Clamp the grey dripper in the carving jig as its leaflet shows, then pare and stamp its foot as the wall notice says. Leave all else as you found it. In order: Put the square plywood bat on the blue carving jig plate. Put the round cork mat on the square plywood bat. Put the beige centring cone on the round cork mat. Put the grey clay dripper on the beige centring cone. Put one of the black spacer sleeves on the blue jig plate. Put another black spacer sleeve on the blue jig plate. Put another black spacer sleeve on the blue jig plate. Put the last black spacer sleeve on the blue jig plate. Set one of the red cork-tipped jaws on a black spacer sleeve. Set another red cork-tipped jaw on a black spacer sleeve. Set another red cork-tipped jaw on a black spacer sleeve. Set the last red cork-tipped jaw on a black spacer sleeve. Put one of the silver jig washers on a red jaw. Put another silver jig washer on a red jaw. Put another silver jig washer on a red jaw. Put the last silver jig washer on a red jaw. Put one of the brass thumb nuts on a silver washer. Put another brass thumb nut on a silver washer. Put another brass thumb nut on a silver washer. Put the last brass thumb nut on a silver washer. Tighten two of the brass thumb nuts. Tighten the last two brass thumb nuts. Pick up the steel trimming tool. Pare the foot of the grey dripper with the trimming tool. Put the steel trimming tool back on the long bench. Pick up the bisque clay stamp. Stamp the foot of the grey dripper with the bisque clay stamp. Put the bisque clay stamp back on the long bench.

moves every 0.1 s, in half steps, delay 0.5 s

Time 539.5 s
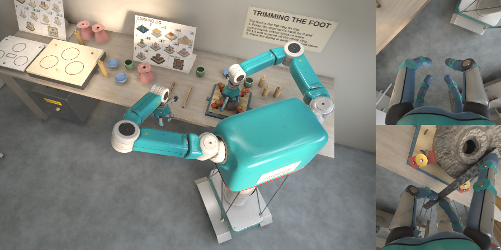C559 R555776456497600497579501438008t500489612i593500611m500511612r410500614e626711479 L468768421500600500599500487039t500527623i527500623m500474623r474500623e443696356

R456500587499610504500e472502488
R473500594499612504500
R494500599501612504500
R513502597501612504500
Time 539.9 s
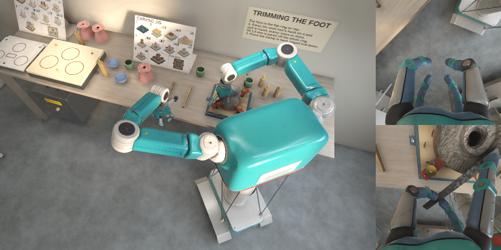C559 R544776462497600498538500407008t500489612i593500611m500511612r410500614e616711476 L468768421500600500599500487039t500527623i527500623m500474623r474500623e443696356

R534500593501612504500e520498510
R550500586502612502500e532492513
R567500573504612503500e551488519
R582500559504612503500e565488523
